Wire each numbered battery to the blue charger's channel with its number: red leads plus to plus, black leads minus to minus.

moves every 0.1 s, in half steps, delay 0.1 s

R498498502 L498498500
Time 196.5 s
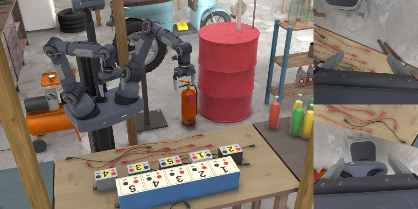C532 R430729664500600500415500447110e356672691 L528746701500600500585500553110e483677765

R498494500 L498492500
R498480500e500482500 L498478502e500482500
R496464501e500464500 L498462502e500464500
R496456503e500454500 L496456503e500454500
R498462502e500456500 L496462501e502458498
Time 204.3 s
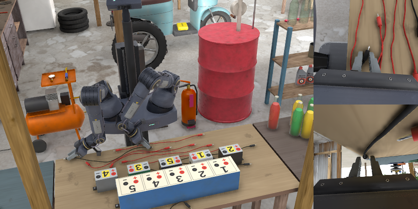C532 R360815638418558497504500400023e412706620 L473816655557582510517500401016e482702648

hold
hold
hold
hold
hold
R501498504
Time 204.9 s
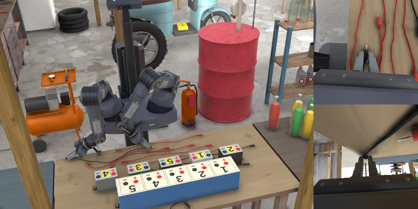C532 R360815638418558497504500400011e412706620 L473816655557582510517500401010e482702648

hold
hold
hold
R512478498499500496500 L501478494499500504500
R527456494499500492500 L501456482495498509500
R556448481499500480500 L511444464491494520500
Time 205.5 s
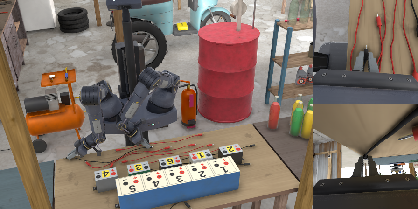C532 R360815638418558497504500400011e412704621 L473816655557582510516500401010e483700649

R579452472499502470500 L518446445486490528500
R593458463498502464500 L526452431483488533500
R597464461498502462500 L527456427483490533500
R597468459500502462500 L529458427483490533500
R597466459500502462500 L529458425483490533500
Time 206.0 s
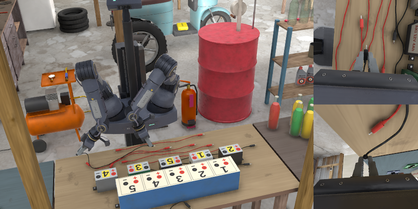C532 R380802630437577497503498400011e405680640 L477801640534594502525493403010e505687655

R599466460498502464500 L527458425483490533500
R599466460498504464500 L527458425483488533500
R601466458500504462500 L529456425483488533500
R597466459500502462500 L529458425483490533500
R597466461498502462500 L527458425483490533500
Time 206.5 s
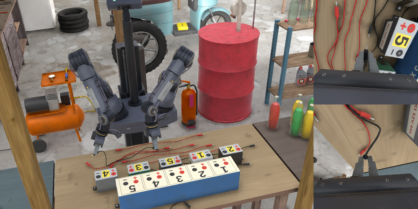C532 R404794620463593498500497400011e397673651 L484791621508599491537489408010e527681665

R599464460498502462500 L527456425483490533500
R599464460498502462500 L529454425483488533500
R597464459500504462500 L529454425483488533500e567528514
R599462458500504462500 L529452423483490535500e566534510
R597462461498502462500 L529454425483490535500e559538505
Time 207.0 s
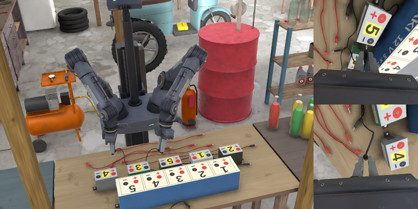C532 R430785609496600497497497400011e393673652 L491780601480595475549488414010e544685671

R599460460498502462500 L529452425483488533500
R597462461498502462500 L527454425483488533500
R599470458500502464500 L529462423483490533500
R595484459500502464500 L530476422483490533500
R580522467498504462500 L526512435483490533500
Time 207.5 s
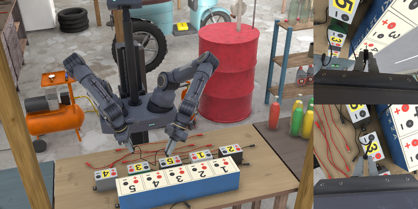C532 R456775598530595497494498400011e392677645 L499768580456580459560492421010e558696671

R557554479498504464500 L517544453483490533500
R531566491498502472500 L506558475486490526500
R510554498499500482500 L499550492491494518500
R499530504 L496528503
hold
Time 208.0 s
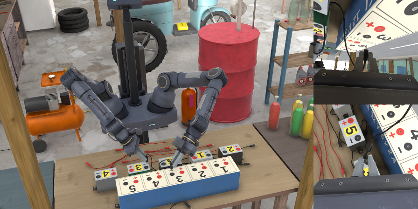C532 R472785591557582495492500400011e388691632 L504776567441558444568500427010e569717668

hold
hold
hold
hold
R498500500 L498498502
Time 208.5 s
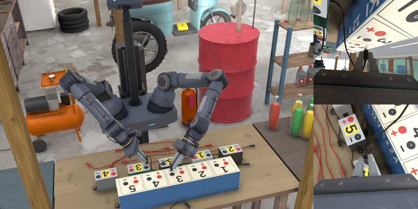C532 R472787591557582496492500400011e388692631 L504778567440558444568500427010e569719668

L496498503
hold
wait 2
R492504501 L503506504
R488508500 L507514505
R492510499 L505514503
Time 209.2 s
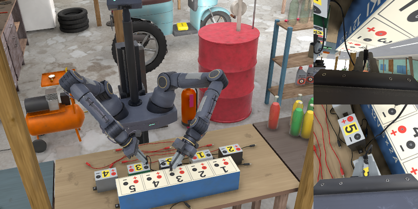C532 R472787591557582496492500400011e387692631 L504778567440558444568500427010e569719668

R498506500 L500508502
R500508500 L498506502
R498510502 L498510502
R499518504 L499518504502500500500
R497524507501500504500 L499526506504500497500
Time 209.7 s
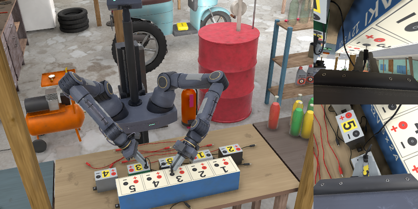C532 R471790591557582496492500400011e387694630 L505781567440558444568500427010e570721668

R495532509503500506500 L499534508506502497500
R493532509505498505500 L500536510508502497500
R493530509505498505500 L497532509
hold
hold
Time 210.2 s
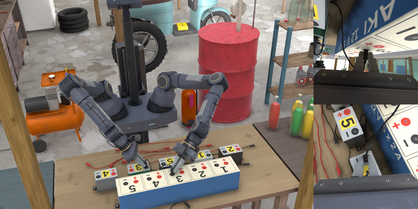C532 R471793591557582495492500400011e387696628 L505784567441558444569500427011e570723667

R497512507503500504500 L497514507506502497500
R499500504502500502500 L498500502502500500500
R498496502 L498496502
R498496502500500500500
hold
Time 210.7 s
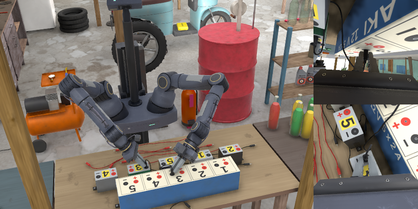C532 R471793590557582496492500400011e387696629 L505785567440557444569500427011e571724667

hold
hold
hold
R498498502500500500513 L498498502498500500513
hold
hold
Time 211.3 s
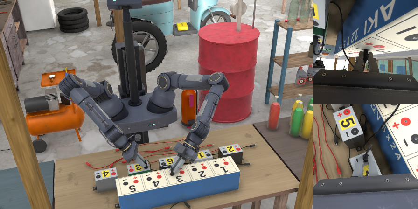C532 R471793591557582495492500400011e387696629 L505785567441558444569500427011e570723667

hold
L498500502
R498500502
hold
hold
hold
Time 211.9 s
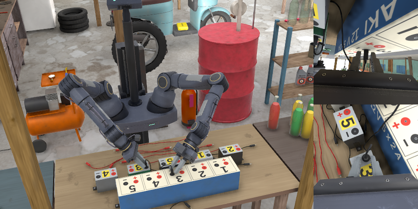C532 R470793591557582495492500400024e387696629 L505784567441557444569500427024e570723667

hold
R490484504 L513486518502502498500
R481470505500500502500 L528474534505502493500
R475464510500498510500 L538472549509504482500
R474472514499496520500 L537484557514506472500
R474482518498494527500 L540492561517506465500
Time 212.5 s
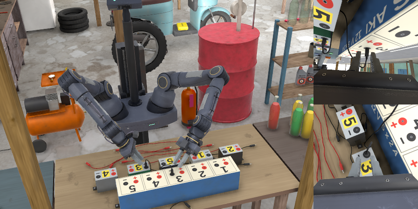C532 R467789591555583495492500400024e386691632 L509781573443563447568498426024e571716672

R473490524496494529500 L540498563519506465500
R474500530496494529500 L538500563519508467500
R477508532499496531504 L536502565519508467505
R478514530499496531500 L536504565519508465500
R478514530498494529500 L538504565519506465500e470456517
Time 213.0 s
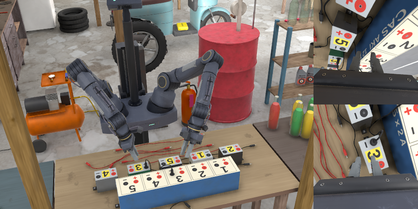C532 R460788598530595496498496400026e396681639 L521781591466587464560490421025e563696679

R478516530498494529500 L539504567519506465500
R478516530496494529500 L539506567519508467500
R478518530496494529500 L538508565519508467500
R478518528499494531500 L538512565519506465500
R478518528499496531500 L536516563519506465500
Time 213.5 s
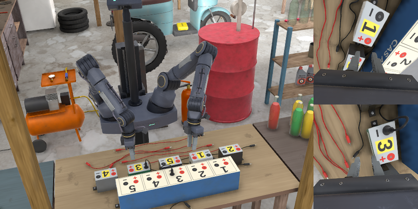C532 R455792606504600494505494400028e408677643 L531783608493598481551487415029e556685683

R478518528498496529500 L538518563519508465500
R478518528498494529500 L538522563519508465500
R478518528499494531500 L536524561519506465500
R478516528496494529500 L535526557519506467500
R478516528496494529500 L535528557517508467500
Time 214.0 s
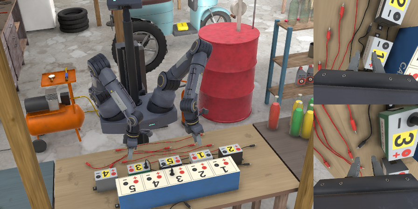C532 R450797612480598493510495401028e421678644 L540788623521598495542487410029e549680682

R478516528499494531500 L535530559519508465500
R480516527499494531500 L533530558519506465500
R480516525496496529500 L533528554517506465500
R480516525496496529500 L531528556517508465500
R480518525498494529500 L531530556519508465500
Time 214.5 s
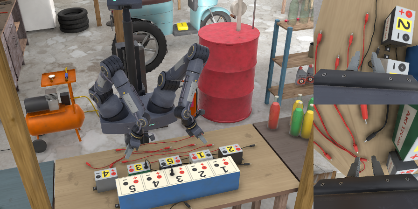C532 R444802619453588488517496402028e436681646 L551797639553585509531491406029e544683674

R481518523498494529500 L533530554519506467500
R483520523498494529500 L532532552519506467500e486552437
R485520521498496527500 L528532548517506467500
R488522514499496518500 L520536537514506472500
R491522507500498510500 L512534522509504480500
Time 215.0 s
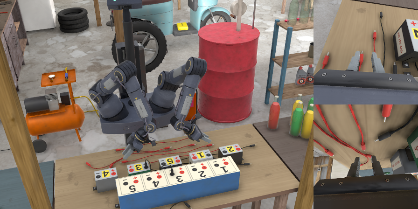C532 R440807625433573484522499402028e452690647 L559805652576563517524498403029e540694658

R495514505 L504520510505502491500
R499506504500500502500
L498498502
hold
R498500500 L498502500
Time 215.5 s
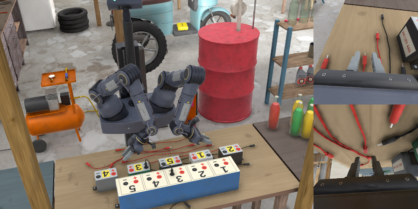C532 R439810625431571484523500403028e456694646 L560809654580557518522500403029e537701652

R498516500 L496518501
R498534500500502500472 L496534503500500500471
R500534500 L496536503
R500524502 L498524502
R498510502 L498510502
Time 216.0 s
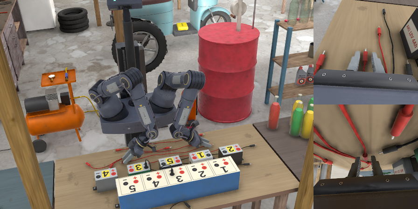C532 R439815625431571485522500402018e459699645 L560815654580557518522500403029e537707648

hold
hold
hold
hold
R500484500501500496500 L493476495498500502500
R505466495502500490500 L486454488495498509500
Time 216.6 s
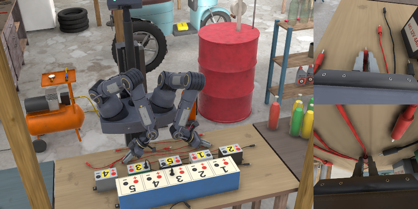C532 R439816625431571485522500402011e459700645 L560816654580558518522500403011e537708647

R508454487503502479500 L476438473489494518500
R507458481504502471500 L472436460486492526500
R508462474507502465500 L470436448485490531500
R510462472506502463500 L469438444483490533500e528438579
R509464468506502463500 L466440440481490535500e527452571
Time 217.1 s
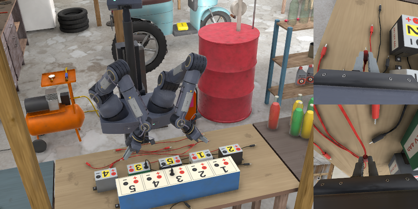C532 R442806620449585489521499402011e444687644 L553801644565574516529495404011e540690662

R509464468506502463500 L466440440481490533500e520462562
R509464466507502465500 L466440440483490533500
R509464466507500465500 L466440440483492533500
R511464466506500463500 L466438440483492533500
R511464466506502463500 L466440438481490533500
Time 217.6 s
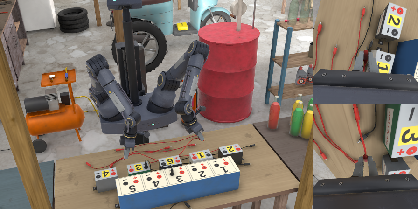C532 R445796611479598495519499402011e420678643 L545785628538592506539490409011e545680678

R511464466506502463500 L464444435483490533500
R511462466506502463500 L463450431483490533500
R511462464506502463500 L460458425483490533500
R509462466507502465500 L460466423481490533500
R511462464507502465500 L457476418481490533500
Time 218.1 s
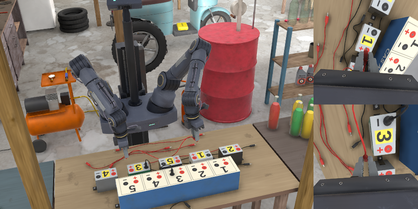C532 R448787602513599501517499401011e399678643 L535772609509599494551490415011e548680682

R510464462506502463500 L457484416481490533500
R510466460506500463500 L457492416483490533500
R510472460506500463500 L459496415483490533500
R510488460506502463500 L459500415481490533500
R511506464507502465500 L459506417481490531500e520554460
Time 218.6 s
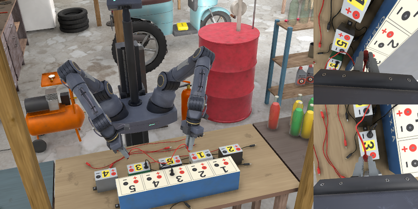C532 R451779591544589506516499401011e385683641 L524769586481596477561494421011e551688674

R508524474505502465500 L460520423481490531500
R508536487505502465500 L466536434483490531500
R506538497504502473500 L479544459486494524500
R502536502503502481500 L489544483491496518500
R503520504 L498528498495498509500
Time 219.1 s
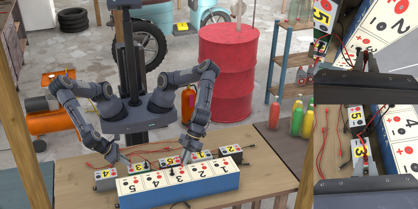C532 R453786586568573509514500401011e373699633 L516777569460583462568499427011e557702665

R501506504499500496500
L499500504
hold
hold
R500504502 L500504502
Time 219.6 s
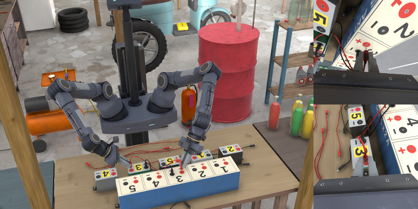C532 R453788586570571509514500401011e371702631 L516780570458582461568500427011e559705664

R500510502 L502508502
R500514502 L502510502
R500512502 L500512502
R498516502500500502500 L499520504
R499522504501500504500 L501526506504500497500
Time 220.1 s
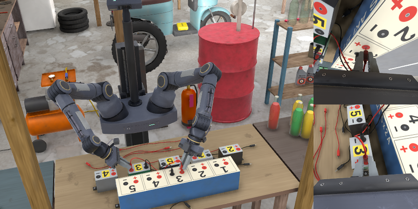C532 R453791586570571509514500401011e371704630 L516782569458582461568500427011e559706664

R497530505501498506500 L501536508506500497500
R495532505501498506500 L502540510508502497500
R497528505 L502538512
hold
L502532510
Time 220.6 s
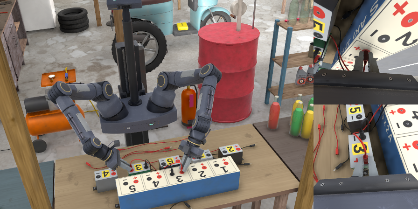C532 R453794586570571510514500401011e372706629 L516785570458582461568500427011e559708663

hold
R495520505 L502528510
R497508505501500504500 L501514506504500497500
R498498502500500500500 L500500502500498500500
R500496502 L500496502
